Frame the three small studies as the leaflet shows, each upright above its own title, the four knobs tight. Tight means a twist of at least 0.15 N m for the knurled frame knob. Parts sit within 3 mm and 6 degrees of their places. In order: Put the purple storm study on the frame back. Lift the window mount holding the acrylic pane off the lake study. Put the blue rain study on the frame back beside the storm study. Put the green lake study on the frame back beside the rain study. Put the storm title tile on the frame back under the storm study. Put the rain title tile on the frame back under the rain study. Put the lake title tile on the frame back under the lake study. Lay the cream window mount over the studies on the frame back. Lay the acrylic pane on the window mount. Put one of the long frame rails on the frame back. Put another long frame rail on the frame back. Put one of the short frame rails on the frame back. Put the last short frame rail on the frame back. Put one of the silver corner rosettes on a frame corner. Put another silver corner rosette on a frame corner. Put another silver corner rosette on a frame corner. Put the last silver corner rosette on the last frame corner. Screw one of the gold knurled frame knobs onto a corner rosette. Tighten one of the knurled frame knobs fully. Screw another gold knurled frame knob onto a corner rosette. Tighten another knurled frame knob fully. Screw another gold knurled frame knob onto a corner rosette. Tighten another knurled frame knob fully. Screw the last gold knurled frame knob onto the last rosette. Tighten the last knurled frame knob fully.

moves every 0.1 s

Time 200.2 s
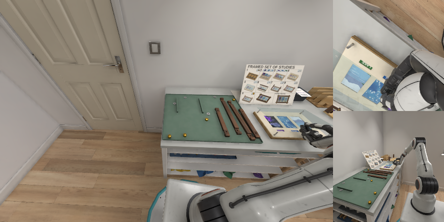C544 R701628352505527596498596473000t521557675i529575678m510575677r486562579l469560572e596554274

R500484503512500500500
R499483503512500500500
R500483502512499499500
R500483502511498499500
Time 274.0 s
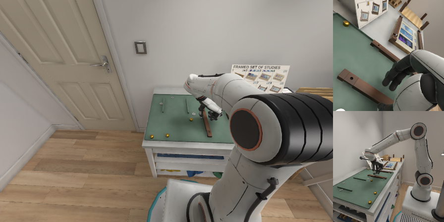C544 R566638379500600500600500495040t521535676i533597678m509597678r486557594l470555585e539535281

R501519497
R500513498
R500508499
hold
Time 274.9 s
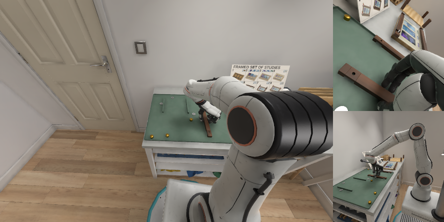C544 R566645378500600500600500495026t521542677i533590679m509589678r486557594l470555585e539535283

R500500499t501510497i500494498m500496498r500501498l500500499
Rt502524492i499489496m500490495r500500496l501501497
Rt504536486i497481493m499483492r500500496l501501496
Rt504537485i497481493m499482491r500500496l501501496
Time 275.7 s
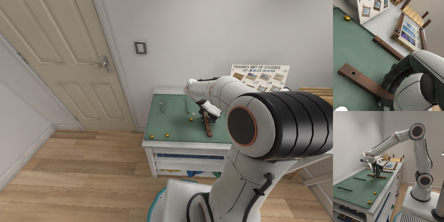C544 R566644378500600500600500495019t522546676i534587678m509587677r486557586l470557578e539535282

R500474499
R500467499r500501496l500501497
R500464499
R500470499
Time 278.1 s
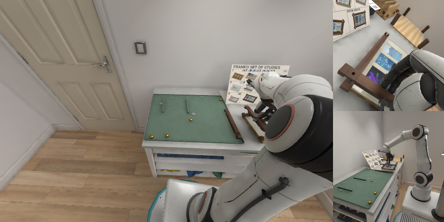C544 R640628365499600500600501506019t522546676i534587678m509587677r486560579l469560573e552535276

R505508498
R500504499
hold
hold
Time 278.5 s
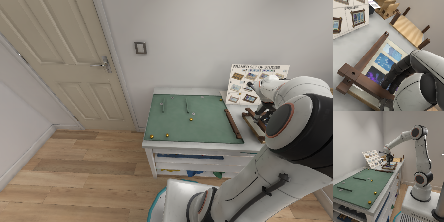C544 R641630364501600500600499506019t522546676i534587678m509587677r486560579l469560573e553535277

hold
hold
R499502500
R498505499
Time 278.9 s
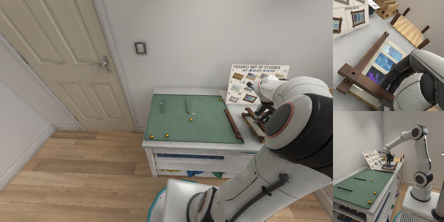C544 R641631364501600500600499506019t522546676i534587678m509587677r486560579l469560573e553535277

R498507499501500499500
R498507499
R500505500
R502502501
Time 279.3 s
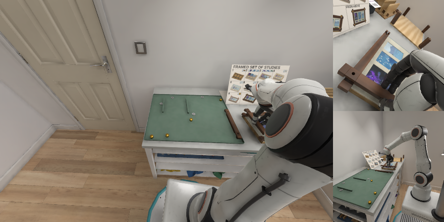C544 R641634365502600501600498506019t522546676i534587678m509587677r486560579l469560573e553535277

R499501500
R495501499
R498501498
R504502498i496479492r500501500
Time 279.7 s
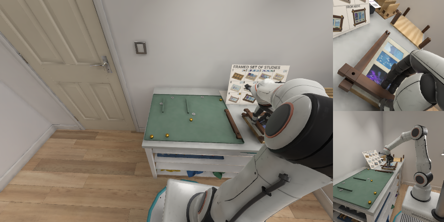C544 R641634365502600501600498506019t522546676i534587678m509587677r486560579l469560573e553535277

R501502497
R495503497
R496503499
R500501501
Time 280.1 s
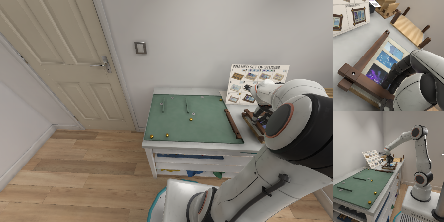C544 R640634364502600501600498506019t522547676i533587678m509587677r486561580l469560573e552535277

R501501501
hold
hold
hold
R499503500
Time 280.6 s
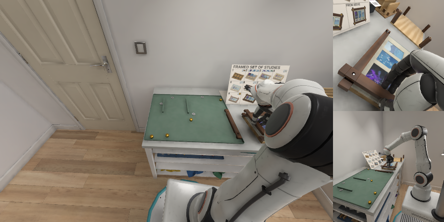C544 R641635364502600501600498506019t521546676i533587678m509587677r486561580l469560573e553535278

R500506500
R502505501
R503501502
R498501501
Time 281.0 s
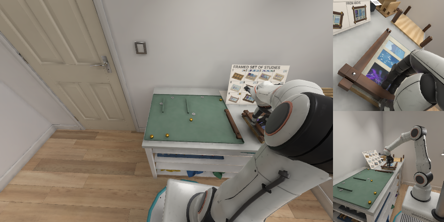C544 R641637364502600501600498505019t521546676i533587678m509587677r486561580l469560573e554535279

R495501500
R498502500
R503502500
R500503499
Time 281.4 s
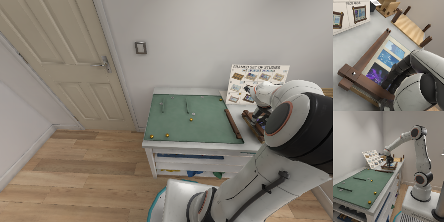C544 R641637364502600501600498505019t521546676i533587678m509587677r486561580l469560573e554535278

R496504498
R496504499
R499505501
R500505501
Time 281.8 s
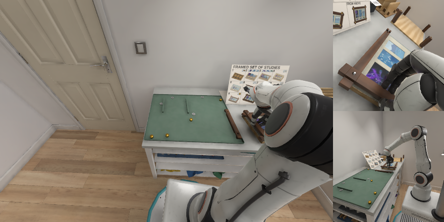C544 R641637364502600501600498506019t521546676i533587678m509587677r486561580l469560573e553535278

R500505500500500501500
hold
hold
R502502499
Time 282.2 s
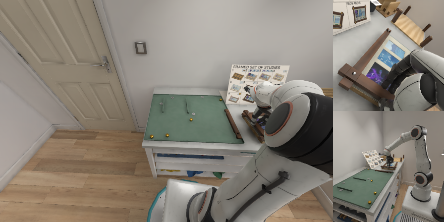C544 R641637364502600501600498505019t521546676i533587678m509587677r486561580l469560573e553535278

R503499498t506537486i497480493
R499499498
R494500499
R499500501
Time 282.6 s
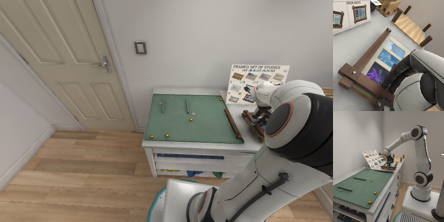C544 R640637364502600501600498506019t522547676i533588678m509587677r486561580l469560573e553535278

R504501502
R500501502t505535486
R495500502i498481493m499483492
R498501502
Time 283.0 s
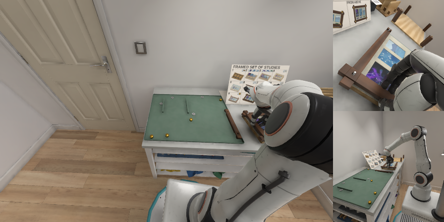C544 R640637364502600501600498505019t522546676i534587678m509587677r486561580l469560573e553535278

R503501503t505534487
R502501501
R499500500
R498500499t505534487i497482494m499484493
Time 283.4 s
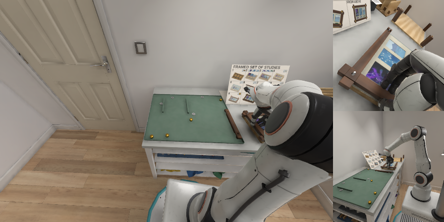C544 R641638364501600501600499505019t522546676i534586678m509587677r486561580l469560573e554535279

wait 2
Rt504533487
hold
R499500500
R499501500t503525492i497487495m499488495
Rt501508498i499495499m500496499
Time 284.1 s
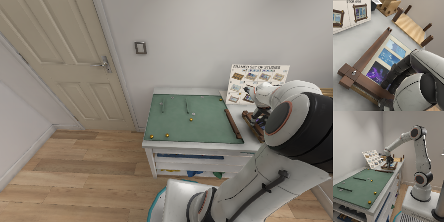C544 R641638364501600501600498506020t522546676i534587678m509587677r486561580l469560573e554535279

Rt500499500i500501500m500501500
Rt500499500
Rt500499500i500502500m500502500
Rt500498500i500502500m500502500
Rt500496500i500505500m500505500r500499502l500499502
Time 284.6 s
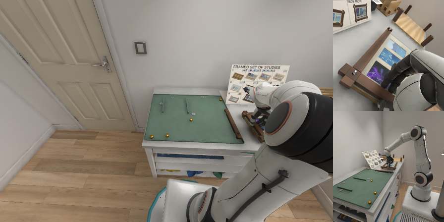C544 R641639364501600501600499506025t522543676i534590678m509590678r486561580l469560573e554535279

Rt500496500r500498506l500500504
Rt500498500i500502500m500502500r500498505l500498505
Rr500498509l502497508
Rl502497505
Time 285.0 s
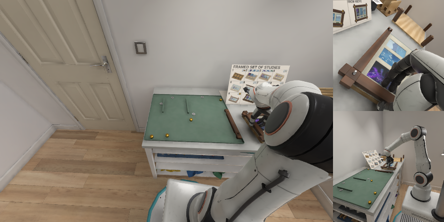C544 R641639364501600501600499506032t522539676i534593678m509593678r486558587l469557579e554535279

Rr500499506l501498504
Rr500500503l500500502
Rr500500502l500500502
hold
Rr500500501l501500501
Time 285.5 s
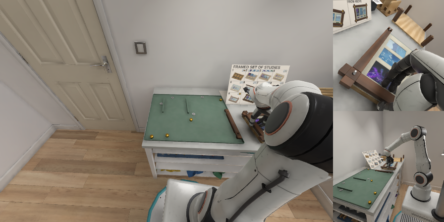C544 R641639364501600501600499506032t522539676i534593678m509593678r486557593l470556584e554535279

R500497499
R500493499
R499485500
R498478500
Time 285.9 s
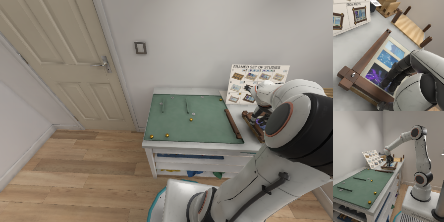C544 R640634365502600501600498506032t522540676i534593678m509593678r486557594l470556584e553535278

R491474502500501500500
R483476506
R470482511499502500500
R459489515499504501500
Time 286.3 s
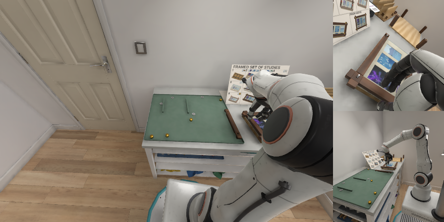C544 R633626367502600501600498504032t522540676i534593678m509593678r486557594l470556584e549534275

R452497517499504501500
R451502517499504501500
R459507514500503501500
R471510510500502502500
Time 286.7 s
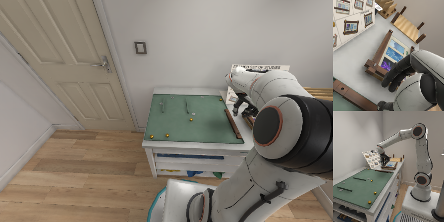C544 R614626374502600501600498498032t522540676i534593678m509593678r486557594l470556584e547534277

R484510505
R493508502
R498504500500500501500
R500501499
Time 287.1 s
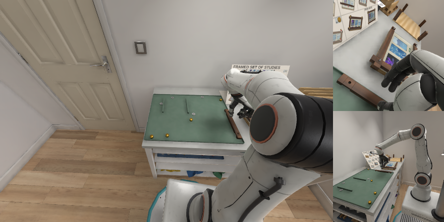C544 R609630376501600500600499497032t522540676i534593678m509593678r486557594l470556584e546535278

hold
hold
R502503498500501507500
R504507498500501514500
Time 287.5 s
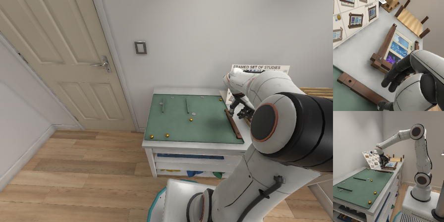C544 R610631375493600500600507496032t522540676i534593678m509593678r486557594l470556584e547535279

R508512497501501522500
R508515496501501526500
R507516497502500522500
R504515499502500514500
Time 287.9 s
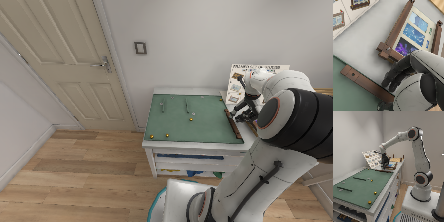C544 R610637375462592501592538496032t522540676i534593678m509593678r486557594l470556584e554537284

R500511499
R496507499
R492503499
R490500499
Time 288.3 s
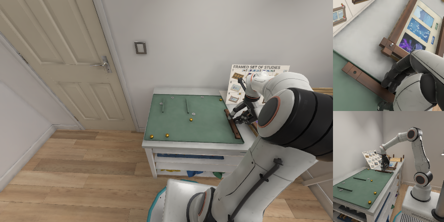C544 R608640375460592502591540496031t522540676i534593678m509592677r486557594l470556584e555537285

R488500499m500502501
R488500500
R488500500
R488500500m500503501
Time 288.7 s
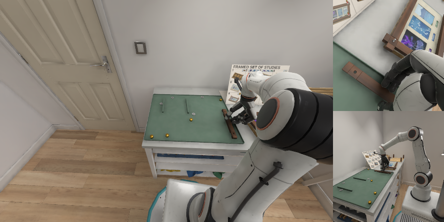C544 R604640375460592502592540496032t522540676i534593678m509592677r486557594l470556584e553537284

R490498500
R492495500
R496489500500500497500
R499484499499500492500m500499500
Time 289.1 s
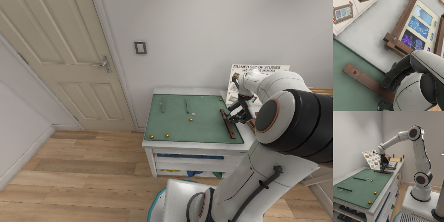C544 R601637375463593502593537496033t522540676i534593678m509595678r486557594l470556584e551536282

R497484499499500482500
R493488500499500475500
R492492501499499476500
R495495501499499481500
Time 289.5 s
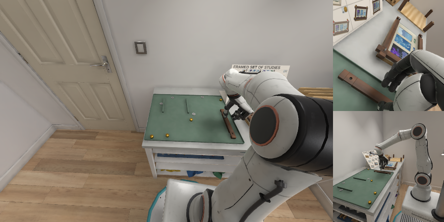C544 R601633375491600501599509495032t522540676i534593678m509594678r486557594l470556584e546534278

R498497500499500490500
hold
R500500499500500500500
hold
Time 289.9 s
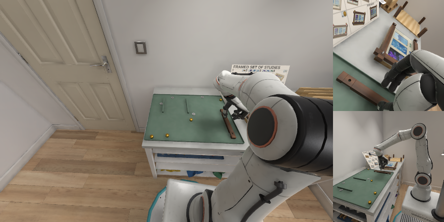C544 R601632375500600500600500495032t522540676i534593678m509594678r486557594l470556584e545534278

R500500499
Rt500497500i500503500m500502500
R501505499t500496500i500504500m500504500
R502510499500501500500
R502517499
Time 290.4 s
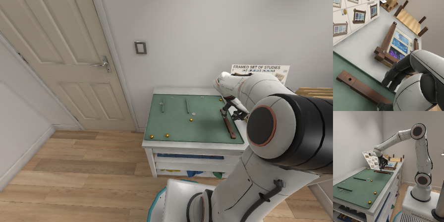C544 R601634375500600500600500495039t521536677i534597678m509597678r486557594l470556584e545534279

R502520500500501500500
R501520499
R501516499
R500510499
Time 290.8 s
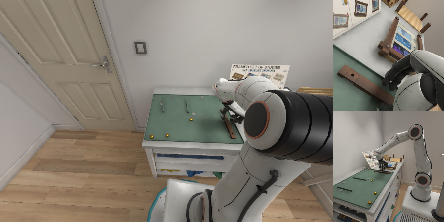C544 R602643375500600500600500494040t521536677i534597678m509598678r486557594l470556584e546535282

R500506499
R500503499
hold
hold
Rt500503500i500496500m500497500
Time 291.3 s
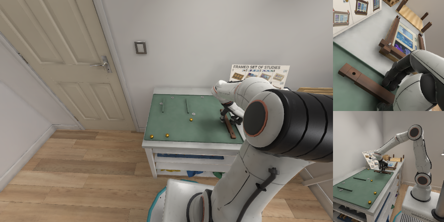C544 R602645375500600500600500494040t521536677i534597678m509598678r486557594l470556584e546536283

Rt500509500i500490500m500491500
Rt500512500i500487500m500487500
Rt500511500i500493500m500493500
Rt500498500
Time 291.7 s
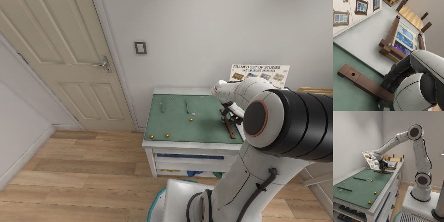C544 R602645375500600500600500494022t521544677i534587679m509588679r486557594l470556584e546536283

Rt501513496i498491497m499493497r500500498l500500499
Rt503527490i497485494m499487493r500500496l500500496
Rt504536486i497482493m499484492r500500496l501500496
Rt504536486i497482493m499484492r500500496l501501496
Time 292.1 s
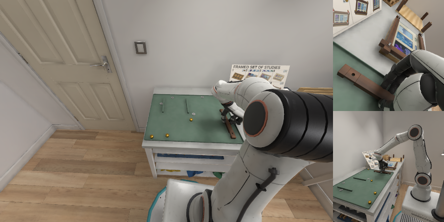C544 R602645375500600500600500494020t521545676i534586678m509586677r486557590l470556581e546536283

R500496499t504537485i497480493m499483492r500500496l501501496
R500492500t504538485r500500496
R500482500t504537485r500501496l500501497
R500474499t504536486i496481493r500501496l500501497
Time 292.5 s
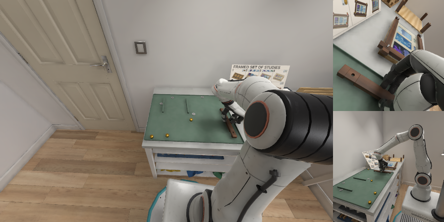C544 R602641375500600500600500494019t521545676i535586678m509587678r486557585l470557577e546535281

R500466499t504534487i496482493m499484493r500501496l500501497
R500464500
R500470500t504532488i497482494m500485494r499501497l500501498
R500480500i497483494r499502498
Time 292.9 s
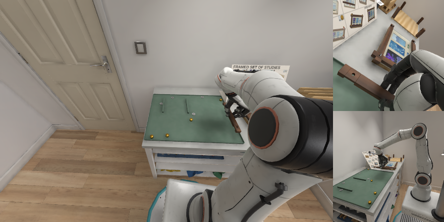C544 R602627375500600500600500494019t521545676i534586678m509587678r486558581l470558574e545534277

R500491500t504531488l500501499
Rm499485493r500502499
R500499499t503530489m499486493
hold
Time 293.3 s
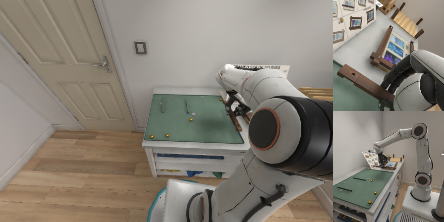C544 R601625375500600500600500494019t521545676i534586678m509587678r486560580l469559573e544534276

R502499499
R508499499
R517499498
R531499497t504531489m499485494r499501499
